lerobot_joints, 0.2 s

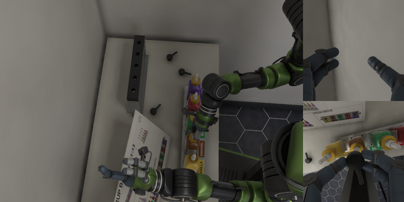R joints -36 -21 131 33 -79 122, 295 5 279, 13 8 -99, 6 -100 -7, 22, tips 0 -19 144, 12 21 146, -12 21 146. L joints 15 -18 142 0 -12 0, 460 323 736, 45 12 88, 85 23 -47, 50, tips 0 34 146, 12 -33 147, -12 -33 147. Torso joints 837. Base. Camera 311 484 1548, 13 -39 -91, -96 -29 -1
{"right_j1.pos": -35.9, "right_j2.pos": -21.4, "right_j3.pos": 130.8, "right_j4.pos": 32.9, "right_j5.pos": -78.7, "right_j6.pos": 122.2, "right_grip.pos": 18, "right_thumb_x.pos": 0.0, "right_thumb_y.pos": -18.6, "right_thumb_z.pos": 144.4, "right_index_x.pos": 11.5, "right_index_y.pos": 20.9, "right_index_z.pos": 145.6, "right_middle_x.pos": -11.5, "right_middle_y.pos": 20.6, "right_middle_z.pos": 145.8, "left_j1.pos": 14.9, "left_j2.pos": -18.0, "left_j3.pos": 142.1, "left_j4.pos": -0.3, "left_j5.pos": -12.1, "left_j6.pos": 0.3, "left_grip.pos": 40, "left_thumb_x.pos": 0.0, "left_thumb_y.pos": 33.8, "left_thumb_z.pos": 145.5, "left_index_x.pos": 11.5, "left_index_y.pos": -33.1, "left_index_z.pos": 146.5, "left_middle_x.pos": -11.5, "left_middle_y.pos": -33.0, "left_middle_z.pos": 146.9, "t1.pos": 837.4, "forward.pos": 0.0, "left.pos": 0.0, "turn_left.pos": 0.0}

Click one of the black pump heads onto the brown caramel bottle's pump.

{"right_j1.pos": -37.5, "right_j2.pos": -20.5, "right_j3.pos": 130.2, "right_j4.pos": 30.5, "right_j5.pos": -79.0, "right_j6.pos": 124.9, "right_grip.pos": 6, "right_thumb_x.pos": 0.0, "right_thumb_y.pos": 2.3, "right_thumb_z.pos": 135.8, "right_index_x.pos": 11.5, "right_index_y.pos": -0.3, "right_index_z.pos": 137.1, "right_middle_x.pos": -11.5, "right_middle_y.pos": -0.6, "right_middle_z.pos": 137.2, "left_j1.pos": 15.0, "left_j2.pos": -18.0, "left_j3.pos": 142.1, "left_j4.pos": -0.2, "left_j5.pos": -12.1, "left_j6.pos": 0.2, "left_grip.pos": 40, "left_thumb_x.pos": 0.0, "left_thumb_y.pos": 34.1, "left_thumb_z.pos": 145.6, "left_index_x.pos": 11.5, "left_index_y.pos": -33.3, "left_index_z.pos": 146.7, "left_middle_x.pos": -11.5, "left_middle_y.pos": -33.5, "left_middle_z.pos": 146.9, "t1.pos": 837.4, "forward.pos": 0.1, "left.pos": 0.0, "turn_left.pos": 0.0}
